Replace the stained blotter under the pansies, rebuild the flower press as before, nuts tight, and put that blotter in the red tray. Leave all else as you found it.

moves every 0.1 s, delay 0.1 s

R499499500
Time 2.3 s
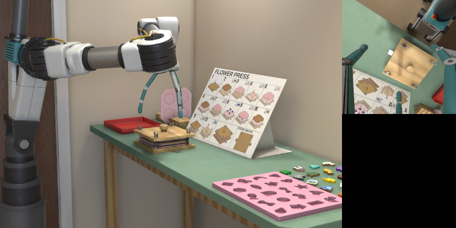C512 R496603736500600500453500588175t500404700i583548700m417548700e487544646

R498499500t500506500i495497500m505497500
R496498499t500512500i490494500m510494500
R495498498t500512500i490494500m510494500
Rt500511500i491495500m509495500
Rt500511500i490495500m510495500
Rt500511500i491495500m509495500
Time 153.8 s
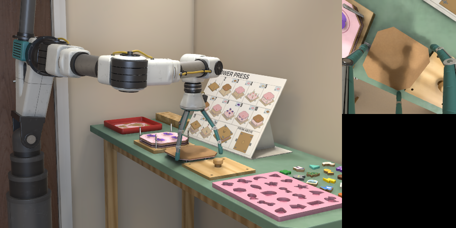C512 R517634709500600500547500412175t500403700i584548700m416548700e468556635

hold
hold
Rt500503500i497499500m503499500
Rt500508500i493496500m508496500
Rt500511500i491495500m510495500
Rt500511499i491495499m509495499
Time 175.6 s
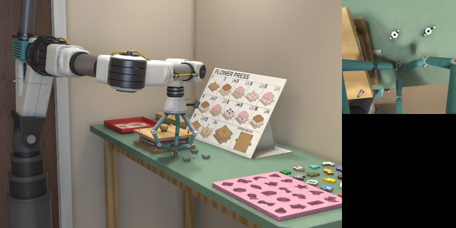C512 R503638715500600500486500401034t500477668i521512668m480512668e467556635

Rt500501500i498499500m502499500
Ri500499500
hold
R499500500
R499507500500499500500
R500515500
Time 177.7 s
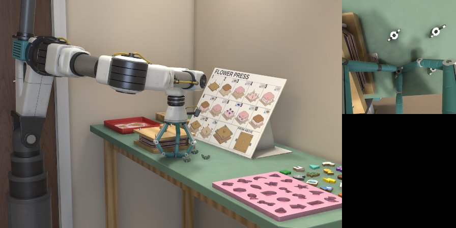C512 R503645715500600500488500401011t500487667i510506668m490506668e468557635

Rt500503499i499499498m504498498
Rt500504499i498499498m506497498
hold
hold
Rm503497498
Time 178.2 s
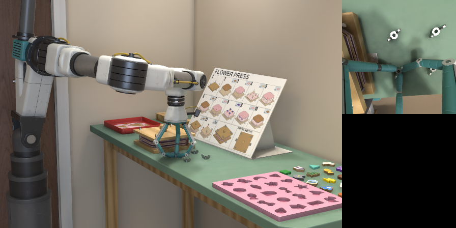C512 R503645715500600500488500401010t500488667i509506667m491506667e467557635

hold
hold
R498495501
R498488501
R499475501
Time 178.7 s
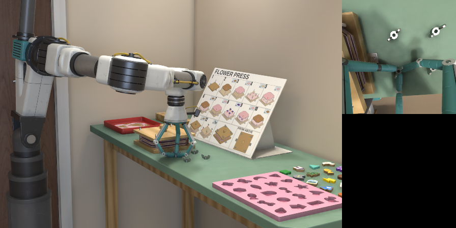C512 R503644715500600500488500401010t500488667i509506667m491505667e467557635

R499463501t500502499i498498499m502498499
R498453501500499500500
R496448504500496500500
R488455513500488500500
R480466525500477500500
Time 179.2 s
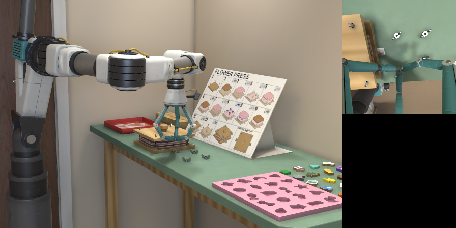C512 R502626716500600500492500400010t500487667i510506667m491505668e467554635

R471481538499465500500
R465491546499457500500e527498528
R461497550500453500500e529499532
R460499551500451500500e530499536
R459499551500451500500e531501542
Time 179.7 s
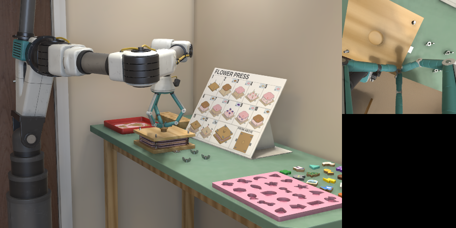C512 R489622735500600500550500413010t500487667i510506667m491505668e479553647

R459499552500451500500e532501548
R460499551500452501500e530502551
R463500548500454501500e526502551
R470502538500464501500
R478505527501474500500
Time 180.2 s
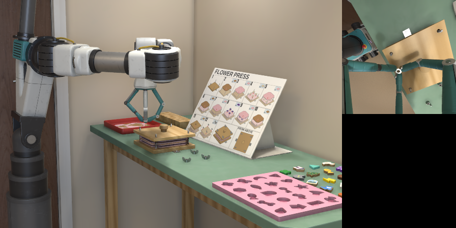C512 R475622754500600499591500460010t500487667i510506667m491505668e490554665

R487505514
R494503506501494500500
hold
hold
hold
R500505500
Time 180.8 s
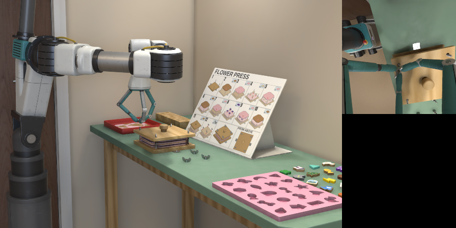C512 R470624759500600500597500476010t500487667i510506667m491505668e494555674

R500511500
R500513500
R500512500
R499510500
R499508500
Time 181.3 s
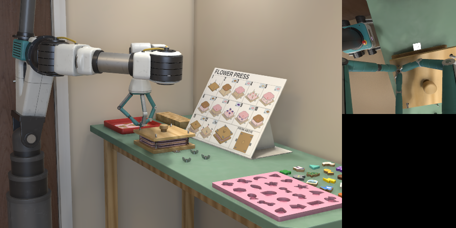C512 R471628759500600500597500476010t500487667i510506667m491505668e493557673

R499505500
hold
Rt500503498i499499499
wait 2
Rt500502499i499499500m501499499
Rt500500501i499500500m500500501
Rt500499500i501500500m499501500
Rt500498500i502501500m498501500
Rt500498500i502501500m498501500
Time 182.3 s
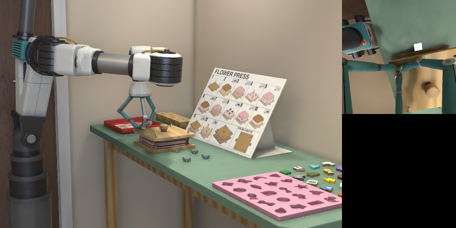C512 R471630759500600500597500476012t500486667i510506667m490506668e493558673

Rt500497500i503502500m497501500
Rt500493500i507504500m492504500
Rt500495500i506504500m493504500
hold
hold
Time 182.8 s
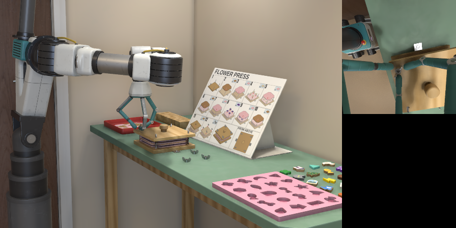C512 R471630759500600500597500476027t500479667i517510667m483510668e493558673

R498494501
R498485501
R500477498500499500500
R504476493
R512481481499497500500
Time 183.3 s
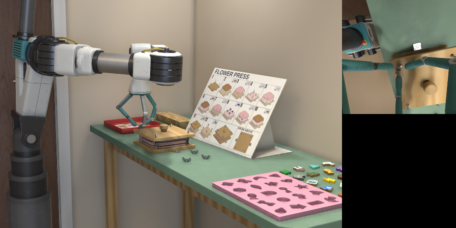C512 R471625758500600500597500476029t500479667i518511667m481510668e493555672

R522489467499495500500
R531494453499492500500
R536498445500491500500
R538498442500491500500
R539499441500491500500
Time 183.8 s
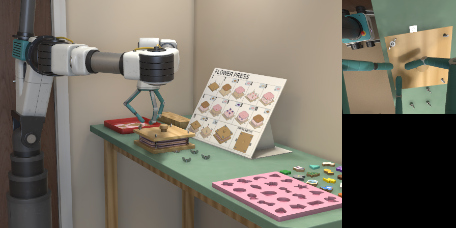C512 R481622744500600500599500484029t500479667i518511667m481510668e485555656

R540499441500491499500
R539499441499491499500
R539499442499491499500
R539499442499490500500
R538501444500491500500
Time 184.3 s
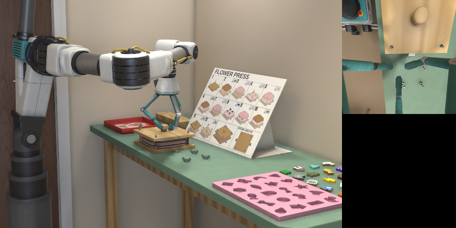C512 R499622717500600500600500498029t500479667i518511667m481510668e465554633

R534505448500492499500
R526516460499494499500
R516531476499496499500
R507540489
R502540497
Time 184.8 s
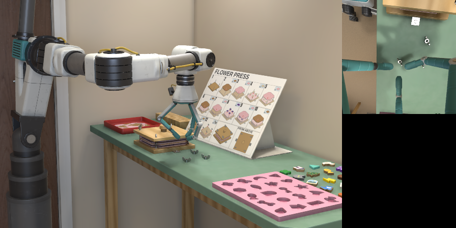C512 R511627699500600500600500507029t500479667i518511667m481510668e458554628

R499529499
R499515501
hold
hold
hold
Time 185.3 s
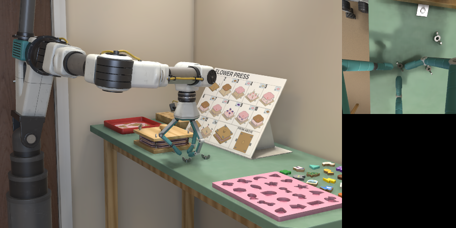C512 R512639698500600500600500508029t500479667i518511667m481510668e458555628

R499507501500498500500
R499515502
R500518502500498500500
R500515501
hold
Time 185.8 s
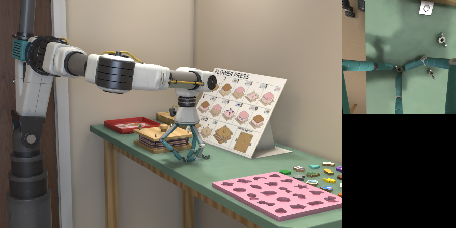C512 R512644698500600500599500510029t500479667i518511667m481510668e459556628

R498503500
hold
Rt500502500i498499500m503499500
Rt500504501i496498500m505498500
Rt500504501i496498500m505498500
Rt500504500i496498500m504497500
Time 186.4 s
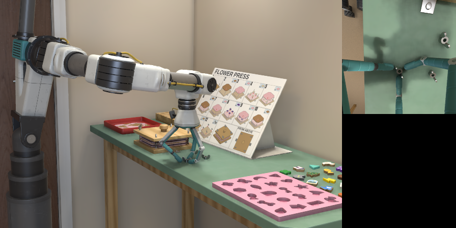C512 R512645698500600500599500510025t500481667i516510667m484509668e459556628

Rt500505500i496497500m504497500
Rt500505500i496497500m504497500
Rt500504500i496498500m504497500
Rt500504501i500501500m505498500
Rt500501499i498499498m502499498
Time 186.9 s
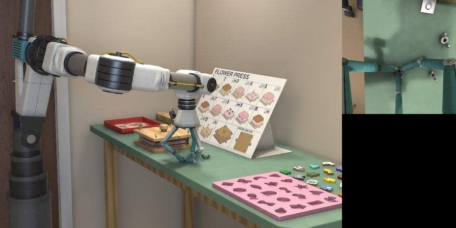C512 R512645698500600500599500510011t500488667i511506668m490505668e459556628

Rt500502498i496497497m504499497
Ri495497497
Ri496498498m503499498
hold
hold
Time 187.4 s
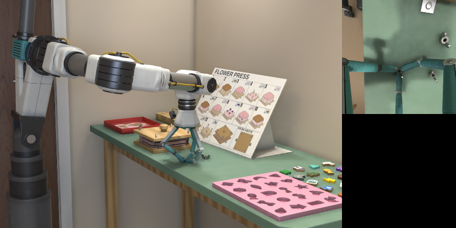C512 R512645698500600500599500510010t500489666i511506667m491505667e459556628

R499494500
R499486500
R499472501
R499460501
R497450503
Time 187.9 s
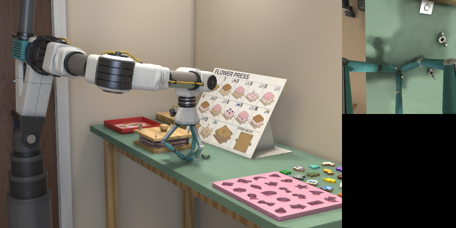C512 R512642698500600500599500510010t500489666i511506667m491505667e459555628

R494447507500502500500
R483456519500507500500
R471470533500513500500
R460485546500518500500
R454493553500522500500
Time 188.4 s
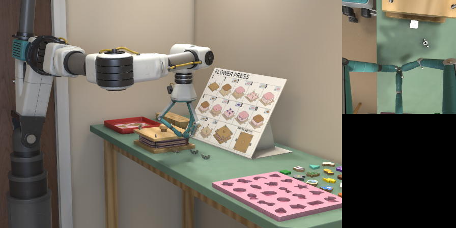C512 R506623705500600500600500501010t500489666i511506667m491505667e461554630

R451497556500523501500
R453499554500522501500e530504527
R461502544500518501500
R472505531500513500500
R484505517500508500500
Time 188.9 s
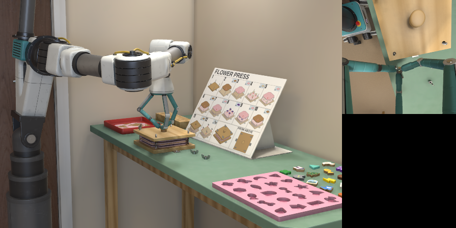C512 R488622727500600500596500471010t500489666i511506667m491505667e474556641

hold
R497500502
hold
hold
R499505500
R499511500
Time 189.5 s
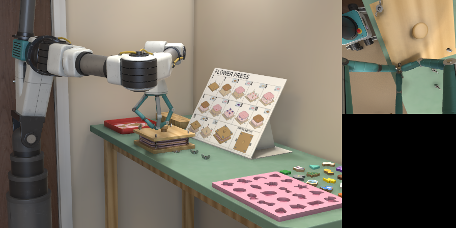C512 R486624730500600500594500466010t500489666i511506667m491505667e475556642

R499514500
R499512500
R498509501
R498508501
hold
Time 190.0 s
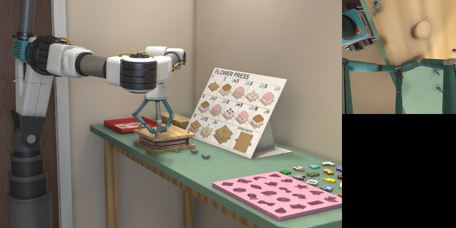C512 R486628729500600500594500466010t500489666i511506667m491505667e474558642

R499502500
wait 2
Rt500501500i498498499m501500500
Rt500499500i499500500m500500501
Ri501501500m499501500
Rt500498500i501501500m498501500
Rt500498500i502501500
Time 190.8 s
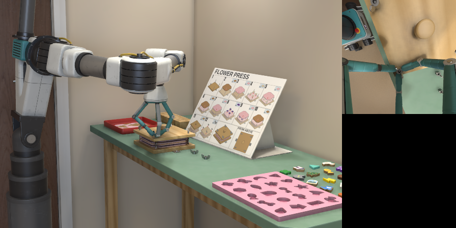C512 R486630729500600500594500467014t500487666i512507667m489506667e474558642

Rt500497500i503501500m497502500
Rt500493500i506503500m493504500
Rt500494501i505503500
Rt500496501
Rt500498501m498501500
R499494501
